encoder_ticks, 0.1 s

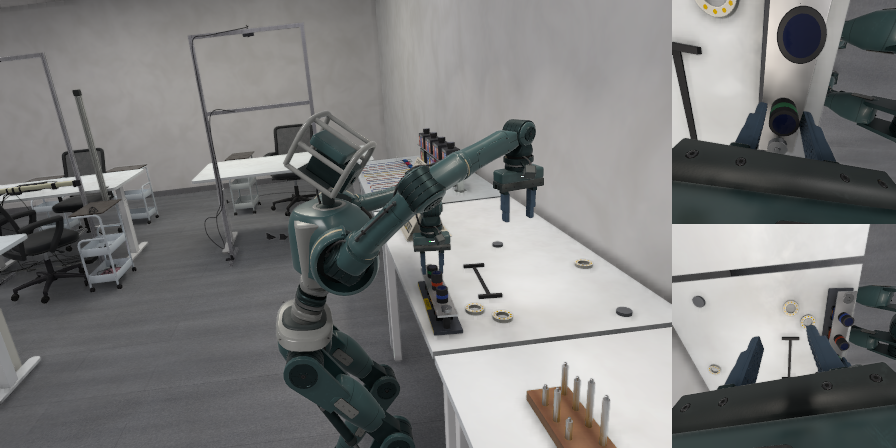R joints 142 29 -128 66 -47 102 109, 500 -244 328, 1 1 -100, -99 -13 -1, 55. L joints 96 17 -85 113 -82 94 -2, 330 -1 90, -1 0 -100, -99 16 1, 42. Torso joints 320. Base. Camera 13 -1384 747, 2 95 -32, 99 -6 -11
3664,2373,597,2794,1514,3207,3290,55,3135,2237,1078,3338,1117,3112,2028,42,320,0,0,2048

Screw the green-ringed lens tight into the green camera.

3664,2372,597,2792,1514,3208,3290,55,3156,2241,1059,3341,1128,3089,2332,42,319,0,0,2048
